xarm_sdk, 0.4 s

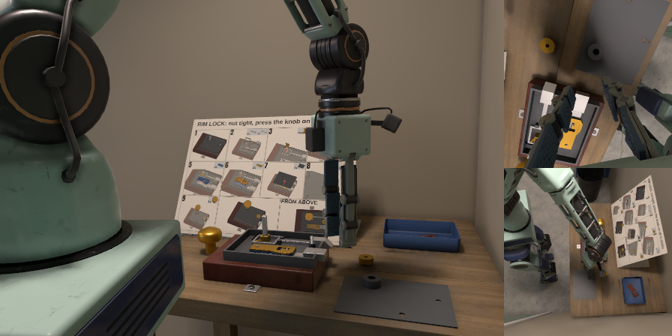R 343 -285 96, -1 1 -100, -94 -35 0, 44. Base. Camera -299 -247 304, 97 15 -16, 15 -99 -5
arm.set_servo_cartesian([342.8, -285.4, 95.6, 179.8, 0.6, -69.3])
arm.set_gripper_position(270)
base.move(0.0, 0.0, 0.0)

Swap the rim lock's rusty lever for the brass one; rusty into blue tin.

arm.set_servo_cartesian([332.2, -332.3, 63.0, 179.9, 0.1, -56.5])
base.move(0.0, 0.2, 0.0)
